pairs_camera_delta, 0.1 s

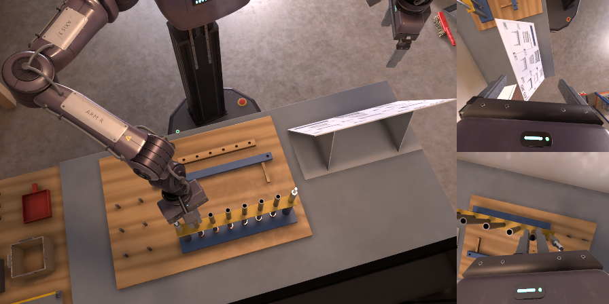R -89 181 997, 22 62 75, -84 51 -18, 13. L 381 -261 900, 3 38 92, 6 -92 38, 110. Base. Camera 1216, -3 -39 -92

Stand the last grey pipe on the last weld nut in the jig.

R: position x=+0 y=+1 z=+3 rotation rx=+0.0 ry=-0.1 rz=+0.0 grip=-13 | L: position x=+0 y=+0 z=+0 | base forward=+0 left=+0 turn_left=+0.0
